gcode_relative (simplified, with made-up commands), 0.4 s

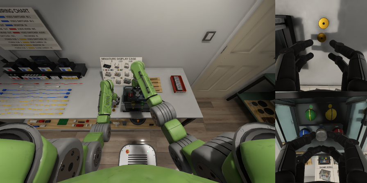R 553 -1 188, 1 0 -100, 0 100 0, 20, tips 18 -17 145, 18 19 146, -18 5 141, -18 -4 141. L 514 219 56, 0 0 -100, 1 100 0, 37, tips 19 27 146, 18 -26 146, -18 -27 146, -18 27 147. Base. Head 0 55. Camera 107 1 820, 57 0 -82, 0 -100 0

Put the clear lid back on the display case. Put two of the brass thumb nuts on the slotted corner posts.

T1 G91 G1 X-0.6 Y0.0 Z-10.0 A0.0 B0.0 C0.0 S4.9
T2 G91 G1 X0.0 Y0.0 Z0.0 A0.0 B0.0 C0.0 S36.9
